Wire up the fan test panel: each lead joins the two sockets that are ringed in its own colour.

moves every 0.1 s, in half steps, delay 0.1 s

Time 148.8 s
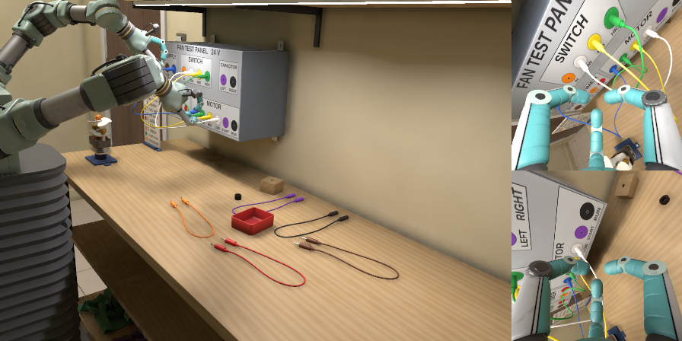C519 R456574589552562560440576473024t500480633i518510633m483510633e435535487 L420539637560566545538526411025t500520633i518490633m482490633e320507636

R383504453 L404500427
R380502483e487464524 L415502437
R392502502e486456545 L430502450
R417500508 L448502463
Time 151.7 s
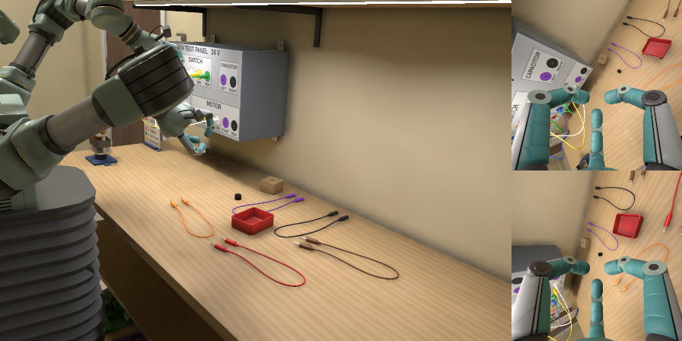C519 R474575516559562552438576480024t500480633i518510633m483510633e465527421 L450540558566566536527525407025t500520633i518490633m482490633e359500583

B508453487
B510444484
B511439483
B511437483
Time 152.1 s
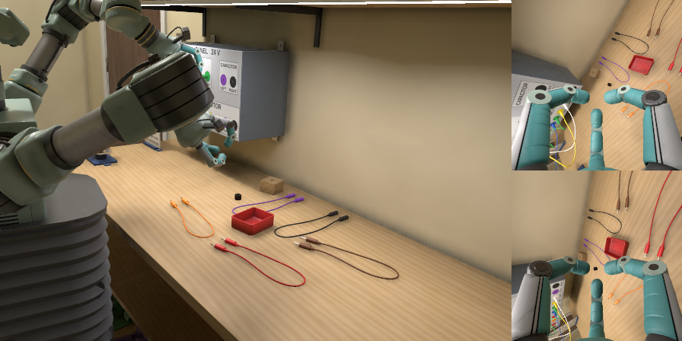C519 R490576493561562550436575483024t500480633i518510633m483510633e474528402 L467540536567566534523526406025t500520633i518490633m482490633e375499567

B510437483
B510439483
B509444484
B508452486
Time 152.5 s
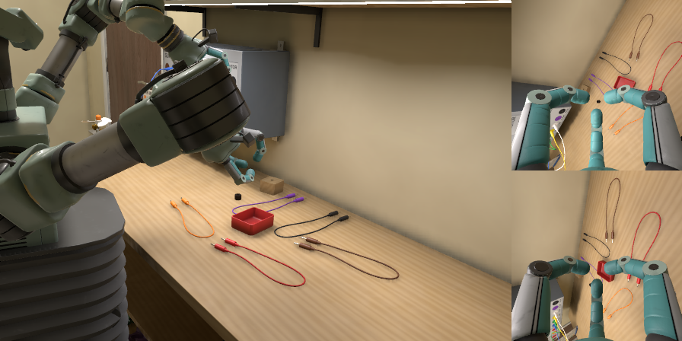C519 R506576467563562547436575486024t500480633i518510633m483510633e487527376 L486540510568566531518526405025t500520633i518490633m482490633e396499547

B507462489
B505473492
B503486496
hold
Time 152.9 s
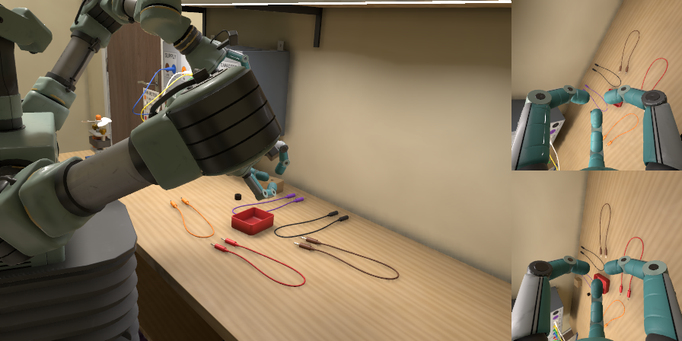C519 R516576451564562545435575488024t500480633i518510633m483510633e495527359 L497540495569566529515526405025t500520633i518490633m482490633e408499533

hold
hold
hold
hold
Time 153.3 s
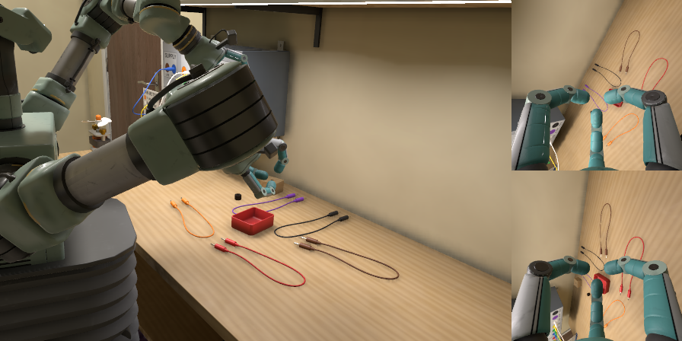C519 R515575452564562545436576488024t500480633i518510633m483510633e495527358 L496540496569566529515525405025t500520633i518490633m482490633e409499532

hold
hold
hold
R496500502500502500500
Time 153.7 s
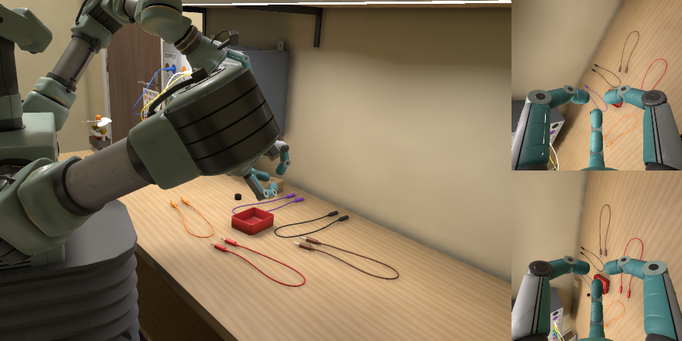C519 R516576451564562545435575488024t500480633i518510633m483510633e495527358 L497540495569566529515526405025t500520633i518490633m482490633e410499531

R501514502501508506500
R504530500500514513500
R508544503502522521500
R508548507503528528500 L496500502
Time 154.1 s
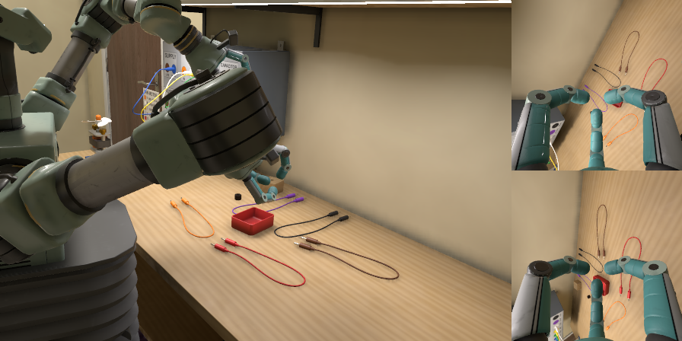C519 R516579451564565542432572492024t500480633i518510633m483510633e496528359 L496540495569566529515526405025t500520633i518490633m482490633e410499531

R504548513503534530500 L483508506500492500500
R502542517503534532500 L468518511498484501500
R497536521503534532500 L453528514496474502500
R495532522503534532500 L445534516495466503500
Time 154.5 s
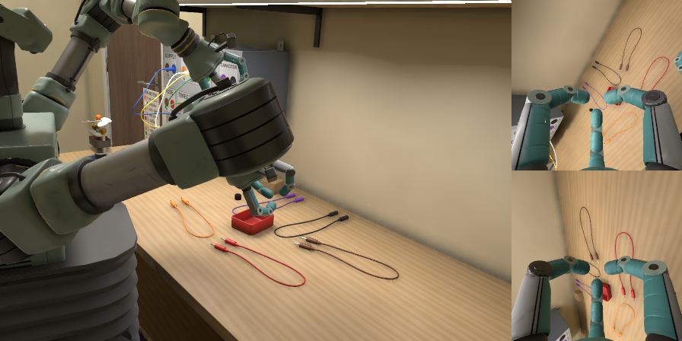C519 R518588453558575532420559507024t500480633i518510633m483510633e500531366 L494542496567566532520525405025t500520633i518490633m482490633e409499531

R495528525503534532500 L447538515496460504500
R495526527503534532500 L452540515496456504500
R494522528503534532500e511512550 L457540512496454504500
R494520528503534532500 L461540512496452504500
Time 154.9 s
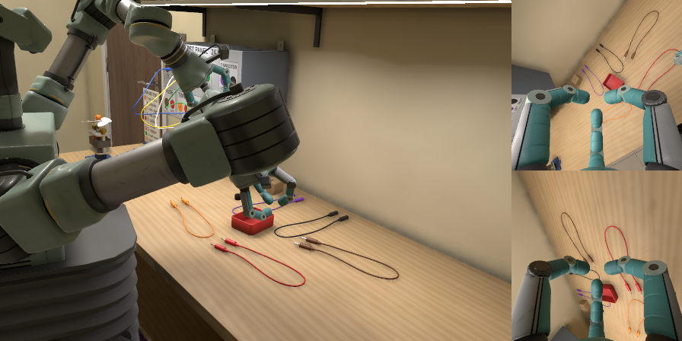C519 R517593457548585522413543525024t500480633i518510633m483510633e503533375 L485549500557569545541523412025t500520633i518490633m482490633e408497528

R492518529503534532500 L465538511496452504500
R494516528504534531500 L469538509496454504500
R492514529504534531500 L472538507496454504500
R491514527503534532500 L475538508496454504500
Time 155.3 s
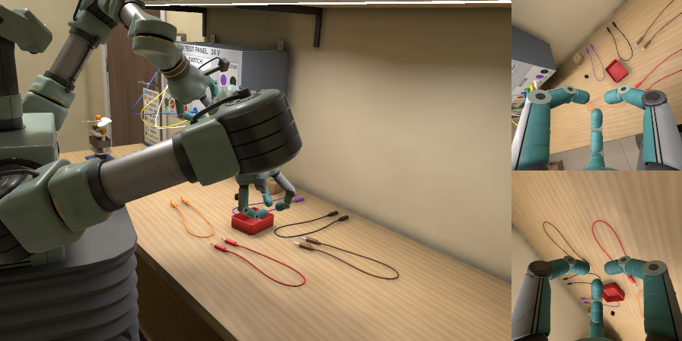C519 R516597461535592515414526543024t500480633i518510633m483510633e504535382 L479556502541572556563522425025t500520633i518490633m482490633e412496522

R492514529503534532500 L475538508496454504500
R491512527503534532500 L477538507495454503500
R492512529502534530500 L477538507495454503500
R491512527502534530500 L479540506493454504500
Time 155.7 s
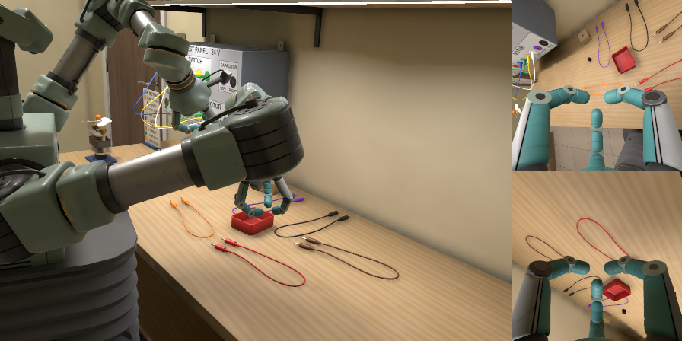C519 R514600466519597511421509560024t500480633i518510633m483510633e506540389 L475563503523574563580522444025t500520633i518490633m482490633e418496518

R492512529503534532500 L479538508494454505500
R492512529504534531500 L481540507496454504500
R491512527504534531500 L481540507496454504500
R489512528504534531500 L481540507496454504500
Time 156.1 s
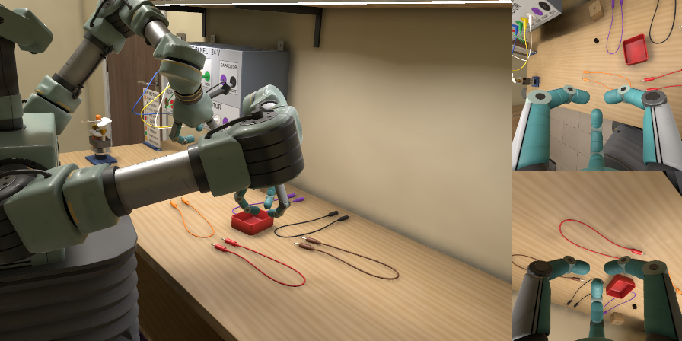C519 R512602471503599510434494575024t500480633i518510633m483510633e508544394 L471570505504576564592523467025t500520633i518490633m482490633e424500516

R489512528503534532500 L481540507495454503500
R489514528503534532500 L482542509495454503500
R489516528503534532500 L482544509495454503500
R489516528503534532500 L482546509496456504500
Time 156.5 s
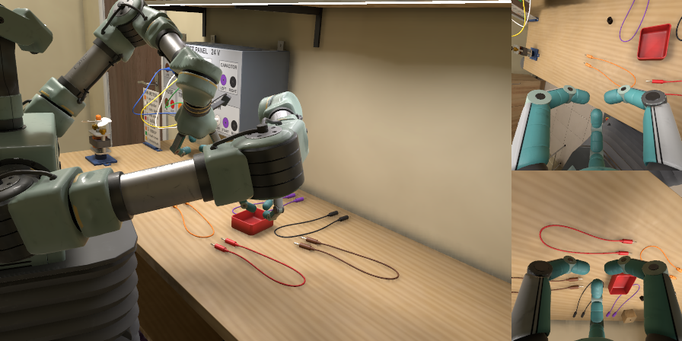C519 R511605476487598513453482586024t500480633i518510633m483510633e509550398 L468578506485578560597524492025t500520633i518490633m482490633e431505517

R489516528503534532500 L479548508496454504500
R487520529503534532500 L479552508496454504500
R486522527504536531500 L478556509493454504500
R485524528504536531500 L476560510493456504500
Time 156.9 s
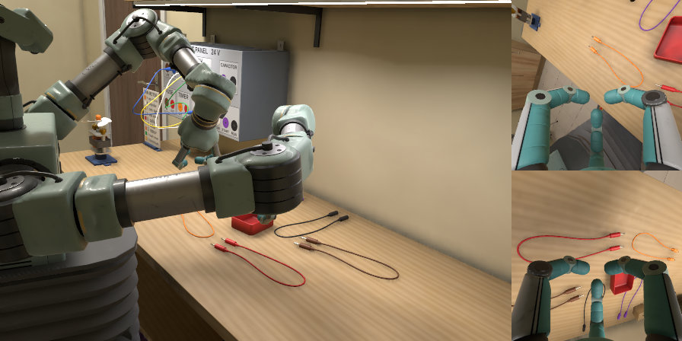C519 R509608481471594519475474593024t500480633i518510633m483510633e510557401 L465586507468579552595527518025t500520633i518490633m482490633e436512521

R485526528503534530500 L475560512495460503500
R483530529503534532500 L476558510497464504500
R481538529503534532500 L478548509497472504500
R478546529503534532500 L483536506498482501500
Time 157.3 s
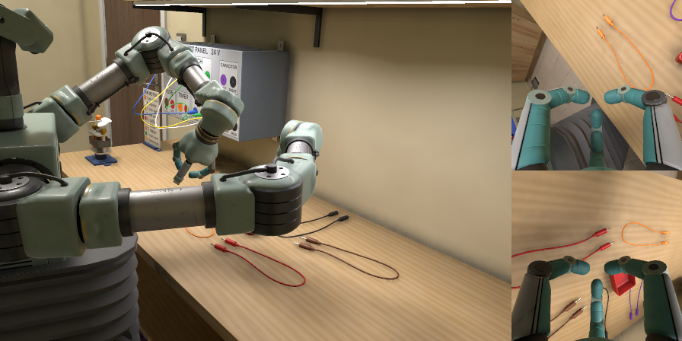C519 R506613486459587528500470595024t500480633i518510633m483510633e511566402 L461597509456580541588529538025t500520633i518490633m482490633e440521529

R477552525503526523500 L488520504498490501500
R475554521502518517500
R479548517502510508500
R483538511
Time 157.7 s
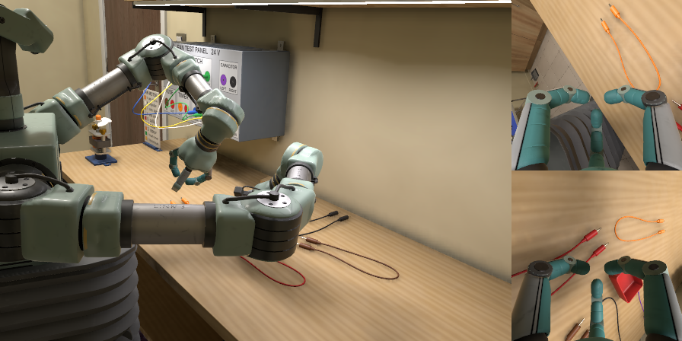C519 R502622491452581535519470594024t500480633i518510633m483510633e511577402 L459601509452580537585530544025t500520633i518490633m482490633e440526533

R489520505 L499498498
hold
R496500500
hold
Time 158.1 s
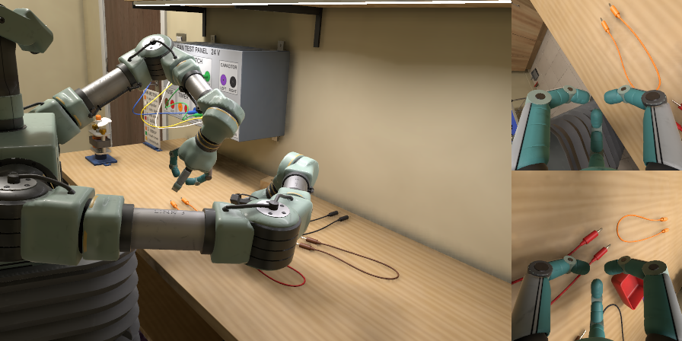C519 R501626492452580536520470593024t500480633i518510633m483510633e510581403 L459601509452580537585530544025t500520633i518490633m482490633e441526533

L497498499
hold
R495504503
R487514511
R479528517
R473536522
R473538522
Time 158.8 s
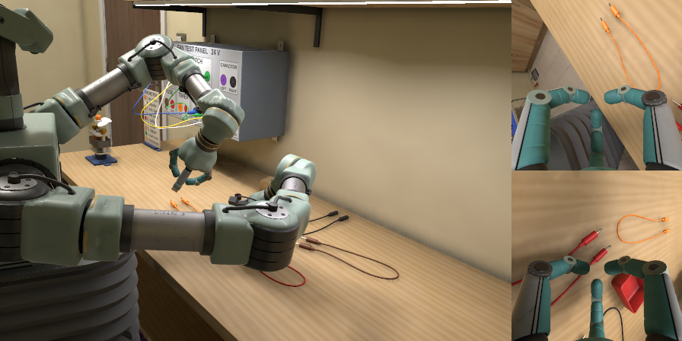C519 R499628493452580536520470593024t500480633i518510633m483510633e510582404 L459601509452580537585530544025t500520633i518490633m482490633e441526533

R478532518
R482526513
R487518509
R489510505
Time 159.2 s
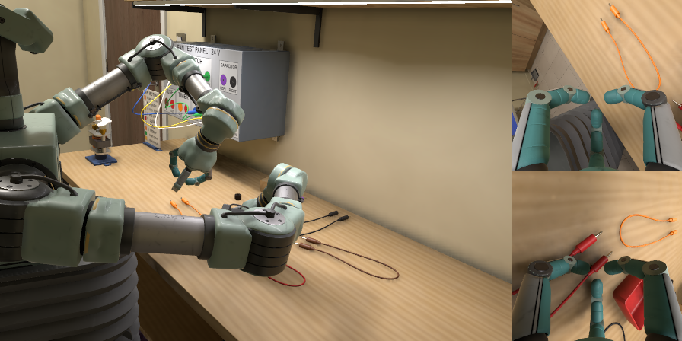C519 R496634497452580536520470593024t500480633i518510633m483510633e509587407 L459601509452580537585530544025t500520633i518490633m482490633e441526533

hold
hold
R496502500
Rt500505500i496497500m504497500
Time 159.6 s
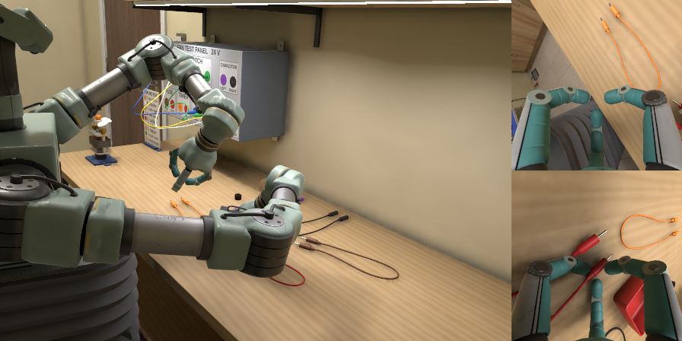C519 R495635497452580536520470593024t500480633i518510633m483510633e508587408 L459601509452580537585530544025t500520633i518490633m482490633e441526533

R497504499
Ri496497500m505497500
Rt500504500i495498500m505497500
R498502501t500504500i495498500m505497500
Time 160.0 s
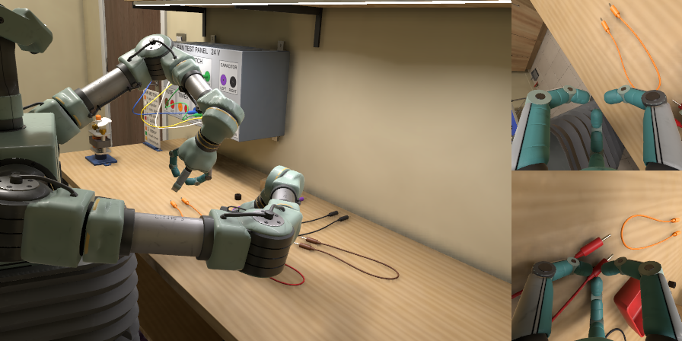C519 R495636497452580535520471593015t500485633i514508633m487507633e508587408 L459601509452580537585530544025t500520633i518490633m482490633e441526533

Rt500504500i495498500m505497500
Rt500505500i496497500m505497500
Rt500501499i499499499m502499498
Rt500504497i494497496m506496495
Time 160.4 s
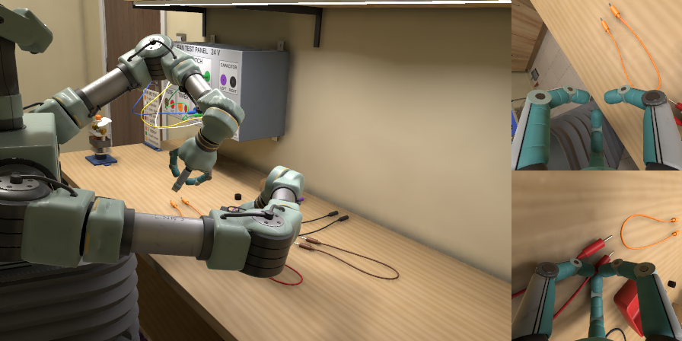C519 R495636498452580536520470593006t500488634i510506633m491505634e508587408 L459601509452580537585530544025t500520633i518490633m482490633e441526533

Rt500505497i494497497m507496495
Rt500506497i494497497m507496495
Ri495497498m508495494
Rt500506496i496497498m508494493
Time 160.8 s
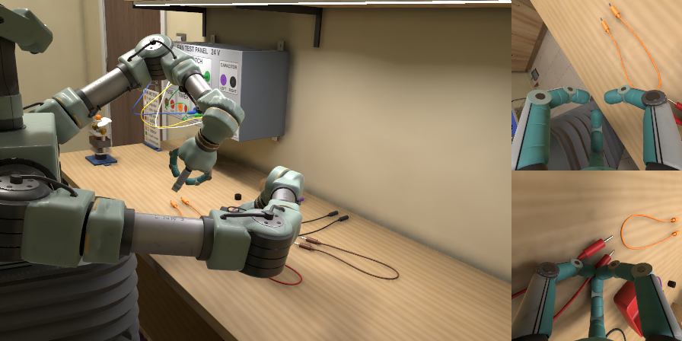C519 R495636498452580536520470593002t500489633i506503630m492506634e508587408 L459601509452580537585530544025t500520633i518490633m482490633e441526533

Rt500506496i495497498m509494493
Rt500507495i495497497m510493492
Rt500507495i494497496m511493491
R497496499t500508495i493497496
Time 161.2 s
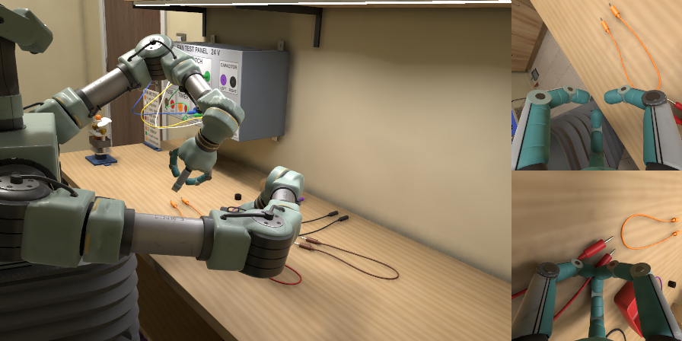C519 R495636498452580536520470593001t500489633i505502630m492505634e508588408 L459601509452580537585530544025t500520633i518490633m482490633e441526533

R497490499t500509494i492497495m512492490
R497482499
R497472499i492496494m513492489
R498458496t500508495i493497496m511493491
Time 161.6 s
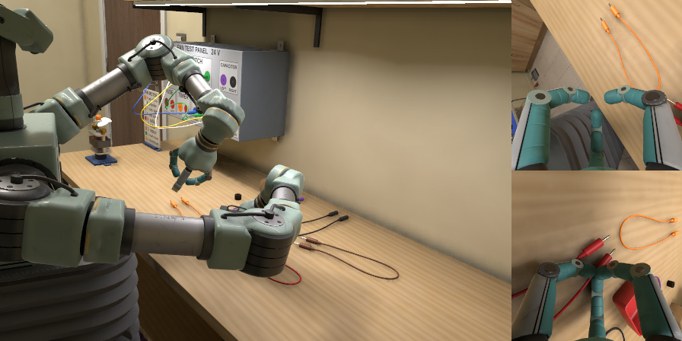C519 R495635498452580536520470593001t500490633i505502630m492505634e508587407 L459601509452580537585530544025t500520633i518490633m482490633e441526533

R498444492
R497436472
R496438437
R495448404 L505500493
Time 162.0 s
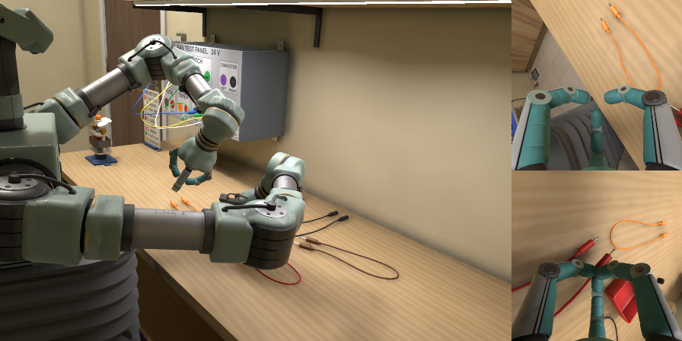C519 R495626495452580536520470593001t500490633i505502630m492506634e509583406 L459601509452580537585530544025t500520633i518490633m482490633e441526533

R494462380 L522504480
R493476369 L542508464
R493486365 L563512447
R493492363t500509493i492496494m513491489 L581518433
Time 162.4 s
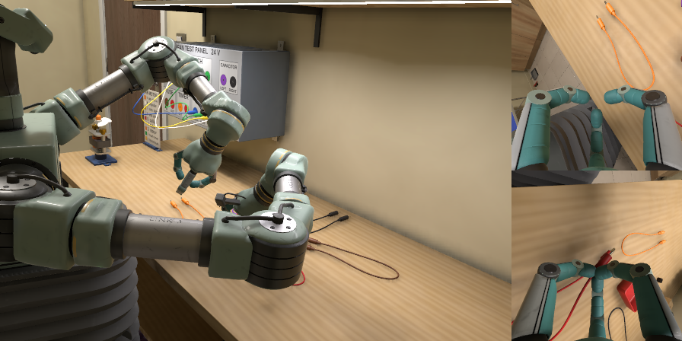C519 R494620476453580536520470593001t500490633i505502630m492506634e512580388 L463602506452580537585530544025t500520633i518490633m482490633e443527530

R493494363t500510493i490495493m514491488 L593520423
R493494363t500511492i489494492m515490487 L600526417
R492494366 L603530415
R492494372t500508494i493496495m512492490 L597544421501498497500
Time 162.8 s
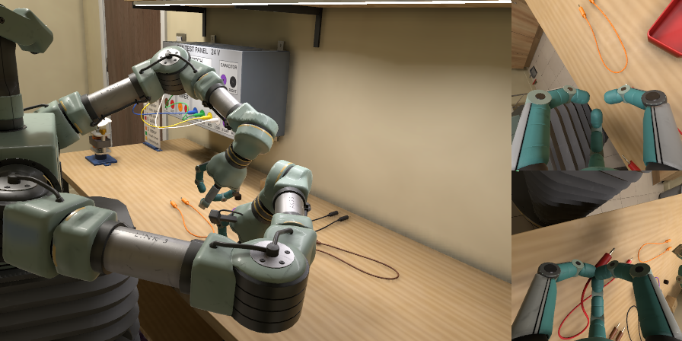C519 R493619453453580537520469593000t500490633i505502630m493506634e509579365 L480606493452579537584531544025t500520633i518490633m482490633e454532514

R493496383t500509494i492496495 L587562428
R494496402t500508494i493496495 L560576450e546598426
R493496428 L529580477499500498500e530590474
R495496453 L500570500
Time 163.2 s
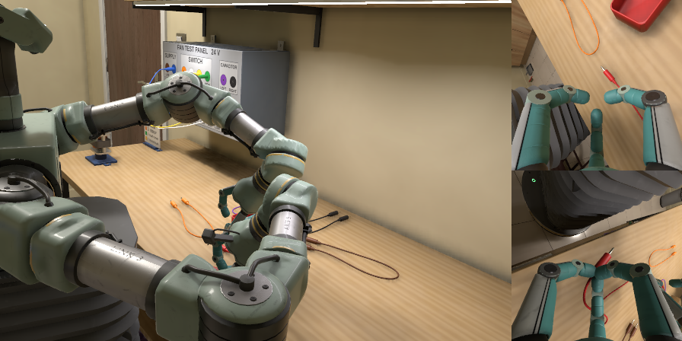C519 R492619433452580537520469593000t500490633i505502631m493506634e502578346 L494616481452579537584530545025t500520633i518490633m482490633e464544495

R496496478 L487552511
L485532510
hold
L494504501
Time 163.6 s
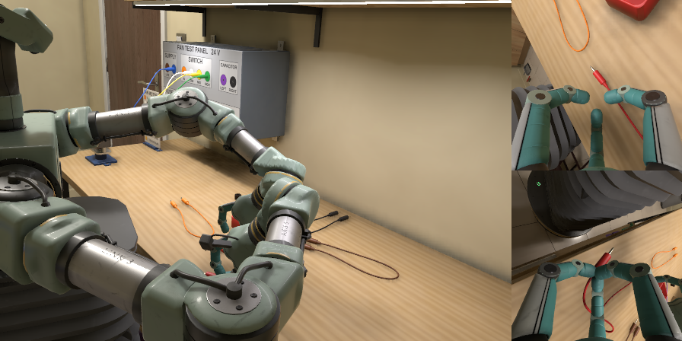C519 R492619429452580536520470593001t500490633i505502631m493506634e499578341 L493625482452580536584530545025t500520633i518490633m482490633e466553497

hold
hold
hold
hold
hold
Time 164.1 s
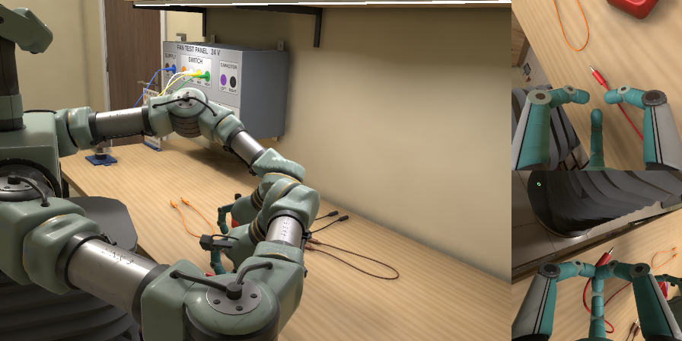C519 R492619429452580536520470593001t500490633i505502631m493506634e499578341 L493626482452580536584530545025t500520633i518490633m482490633e466553498

L496498502
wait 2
L492508511500504500500
L489522519500510500500
L485534528500516500500
L481540529500518500500
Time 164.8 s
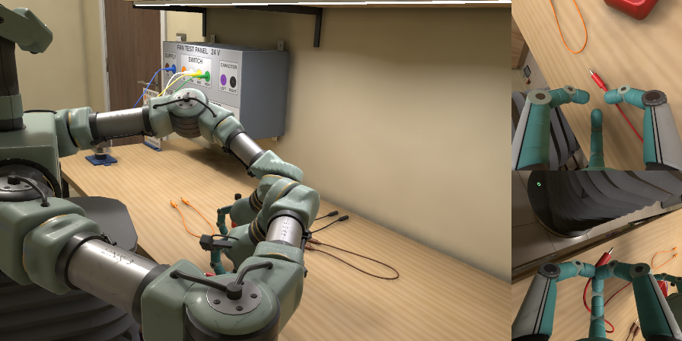C519 R492619429452580536520470593001t500490633i505502631m493506634e499577341 L492628484453580538586530542025t500520633i518490633m482490633e466554499

L481536525500516500500
L483530520
L487520513
L489514510
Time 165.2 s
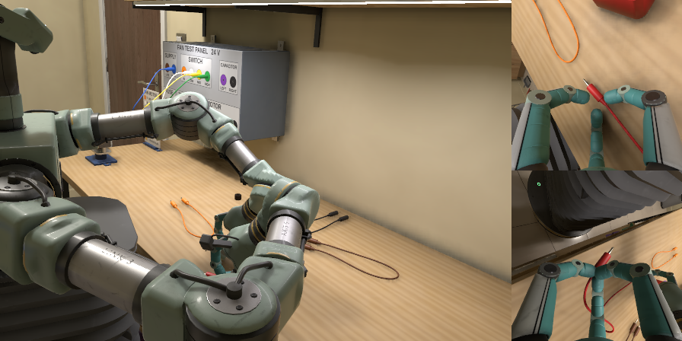C519 R492619429452580536520470593001t500490633i505502631m493506634e499578341 L489634488456580542589530535025t500520633i518490633m482490633e465556503

L492506506
hold
hold
Lt500496500i496502500m504502500
L495502503t500495500i495502500m504503500
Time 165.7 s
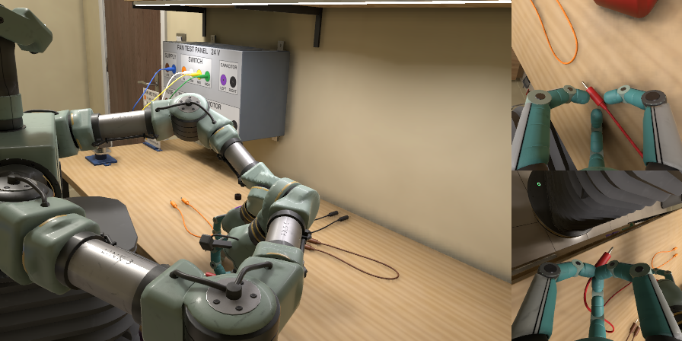C519 R492619429452580536520470593001t500490633i505502631m493506634e499578341 L489635489457580542589530535025t500520633i518490633m482490633e465557505

Li495502500m505503500
Lt500496500i495503500m505503500
Lt500496500i495503500m504503500
Lt500499501i495503500m502502500
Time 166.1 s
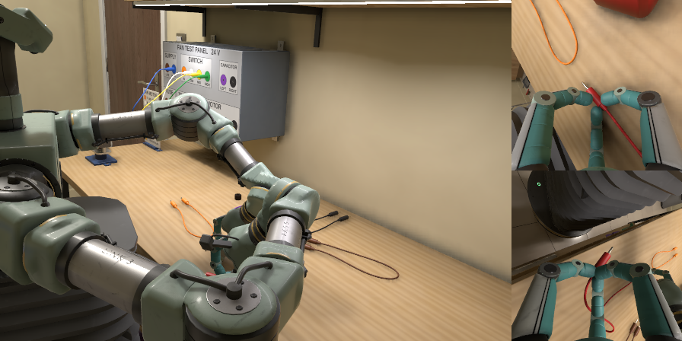C519 R492619429452580536520470593001t500490633i505502631m493506634e499578341 L489636489457580542589530535013t500515632i512493633m487492633e465557505

Lt500500499i499500500
Lt500497497i495503496m506504495
Lt500496497i496502497
hold
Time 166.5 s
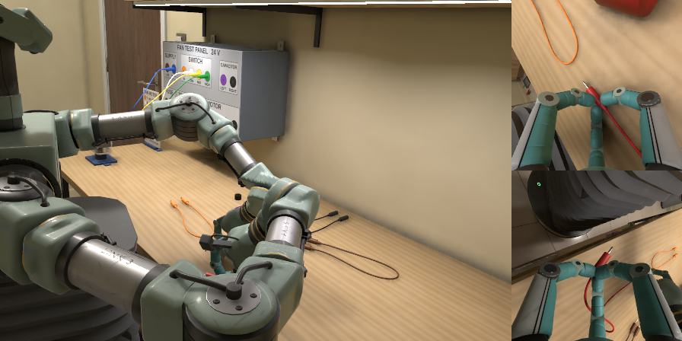C519 R492619429452580536520470593001t500490633i505502631m493506634e499578341 L488636489456580542589530535010t500515633i510494632m488493634e465557505

Lt500495497m506505495
Lm507506494
Lt500494496i498501500m508507493
hold
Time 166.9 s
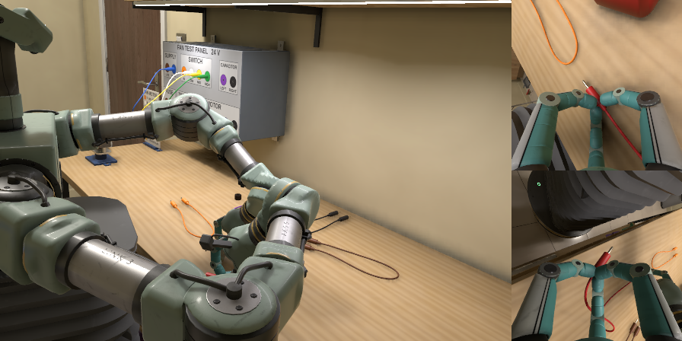C519 R492619429452580536520470593001t500490633i505502631m493506634e499578341 L489636489456580542589530535008t500514633i507496630m489492634e465558505

Lt500493496i497502500m509508492
L497494499
R496494502 L497486499t500492494i497502499m510509490
R496482502 L498476501
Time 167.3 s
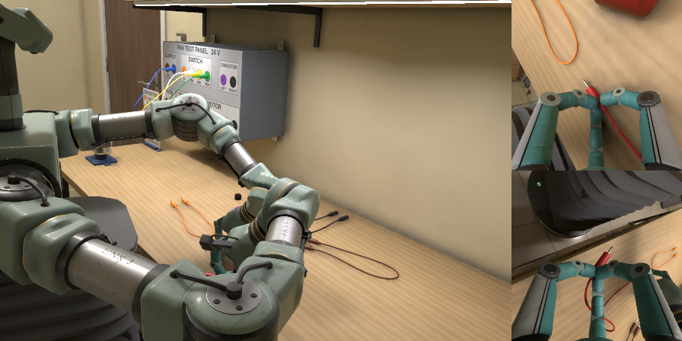C519 R492619429452580536520470593001t500490633i505502631m493506634e499578341 L488636489456580542589530535007t500513633i507497630m489493633e465558505

R496462502 L496466502t500493496i494503496m507507494
R496436502 L496450502t500494497m508505495
R497418504500498500500 L496432502
R499410512500486500500 L497406504m509505494
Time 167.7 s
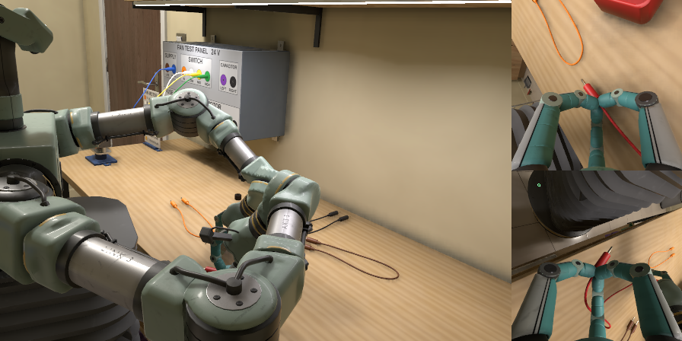C519 R492614429452580536520470593001t500490633i505502631m493506634e500576341 L488631489456580542589530535002t500511631i505498629m491495631e465554505

R501414520501474502500 L495386507499504498500
R503426528499462503500 L494386514498514492500
R502440530499456503500 L492396520499528485500
R503452532498452501500 L490416525499538480500
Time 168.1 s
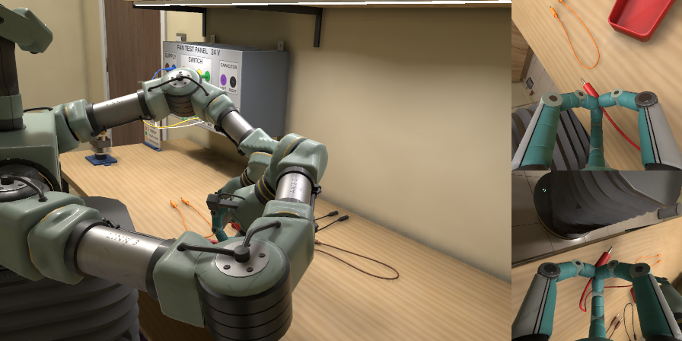C519 R492600431448580530509470595001t500490633i505502631m493506634e503569348 L488614490459581543590529532001t500511632i505498629m492495632e461541506

R501458533498452501500 L490430525500542478500
R503464532498452501500 L488442526500542478500e457448548
R503468532498452501500 L491448527500542478500
R503472532498452501500 L491454527498542479500
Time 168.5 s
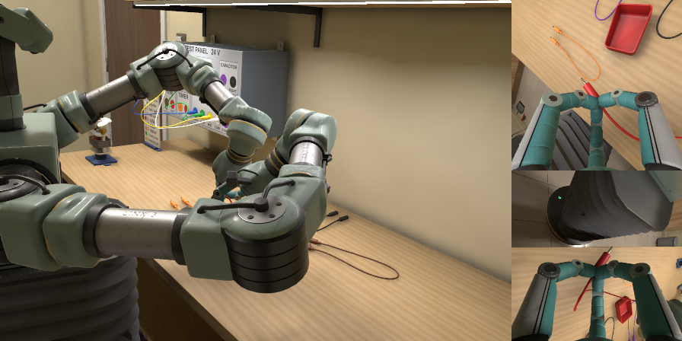C519 R493593436441579514483471594001t500490633i505502631m493506634e508561362 L488602494480584549598518510001t500511632i505498629m492495632e453528512

R501474533498452501500t500509494i492496494m512491490 L491458527498544479500
R501476533498452501500t500508494m511491490 L489462528497544477500
R500478531498452501500 L488462530497544477500
R500480531498452501500t500509494m512491490 L488464530497542477500
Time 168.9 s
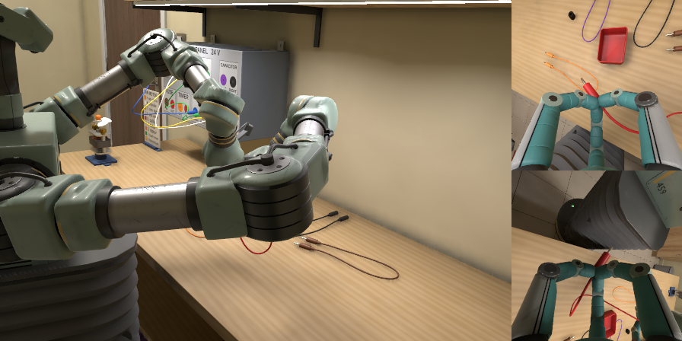C519 R494589441438579496457471586000t500490633i505502631m493506634e510553377 L488595499504586551599505485001t500511632i505498629m492495632e444521522

R500480531498452501500 L489466532500542478500
R500482531498452501500m511491490 L491470531500542478500
R500482531500452500500m512491490 L491470531499544476500
R500484531500452500500m511491490 L491472531497544477500
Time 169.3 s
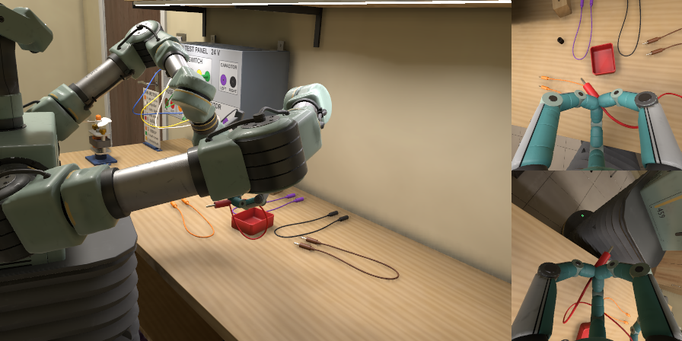C519 R495585445441578478435472571000t500490633i505502631m493506634e508543391 L487589504527584546592492461001t500511632i505498629m492495632e434517533

R499486530498456501500e458438590 L491472531498540479500
R499490521497468499500e465452569 L491480522499528485500
Re477472540
hold
